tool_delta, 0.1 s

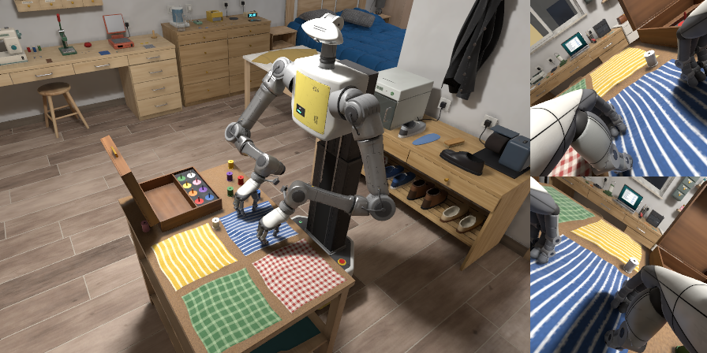R -54 1038 1151, 2 100 -7, -86 -2 -51, 35, tips 13 17 134, 25 68 135, 6 69 135, -11 68 131. L 34 1037 1004, -5 100 5, 86 2 51, 34, tips 13 -18 135, 25 -68 135, 6 -68 136, -11 -69 131. Base. Camera 1054, 1 59 81, 100 -2 0

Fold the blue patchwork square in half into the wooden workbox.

R500501502499500500483t500502500i500495500m500495500r500495500 L500499502501500500482t501497499i500505500m500506499r500505500 B500500500
